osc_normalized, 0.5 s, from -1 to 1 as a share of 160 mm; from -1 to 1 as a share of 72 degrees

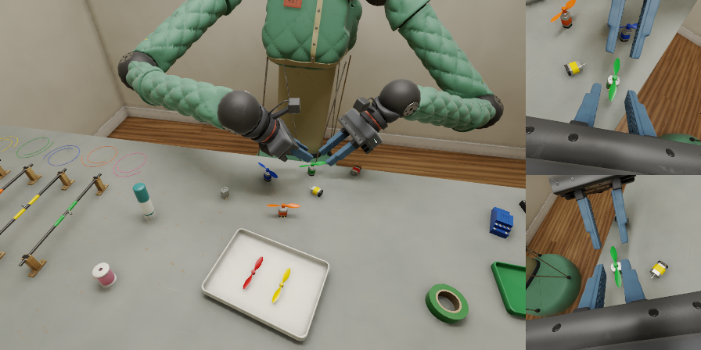R 726 107 75, -38 65 -66, 87 50 0, 22. L 694 164 54, 38 -65 -66, -87 -50 0, 34. Camera 1293 150 524, -71 -19 -68, -26 97 0

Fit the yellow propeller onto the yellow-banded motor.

[0.032, -0.053, 0.076, 0.000, 0.000, 0.000, 0.60, -0.036, 0.065, 0.090, 0.000, 0.000, 0.000, 0.39]
